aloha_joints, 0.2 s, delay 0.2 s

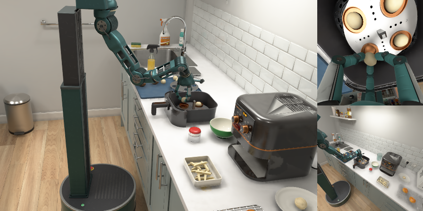R joints 22 30 93 39 -104 126, 535 -111 86, -1 1 -100, -67 -75 0, 27, tips 0 -22 151, 19 11 151, -18 11 152. Torso joints 754. Base. Camera 255 -1823 878, 7 90 -44, 100 -5 5
[0.383, 0.532, 1.620, 0.678, -1.817, 2.204, 0.18, 0.000, -0.022, 0.151, 0.019, 0.011, 0.151, -0.018, 0.011, 0.152, 0.754, 0.000, 0.000, 0.000]

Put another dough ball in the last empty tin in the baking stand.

[0.387, 0.515, 1.604, 0.673, -1.787, 2.176, 0.08, 0.000, -0.014, 0.148, 0.011, 0.005, 0.148, -0.010, 0.005, 0.148, 0.754, 0.000, 0.000, 0.000]
